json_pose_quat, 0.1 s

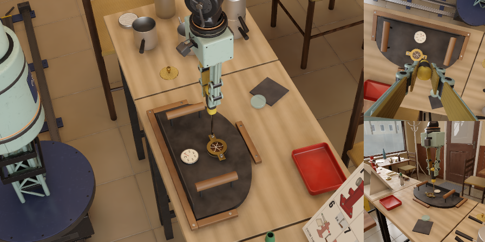R 618 -469 218, 0 0 -100, -8 100 0, 31. Camera 283 -1513 1411, 15 63 -76, 95 -30 -6
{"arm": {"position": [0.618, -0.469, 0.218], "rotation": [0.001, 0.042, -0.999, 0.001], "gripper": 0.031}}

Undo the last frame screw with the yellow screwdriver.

{"arm": {"position": [0.617, -0.469, 0.219], "gripper": 0.020}}
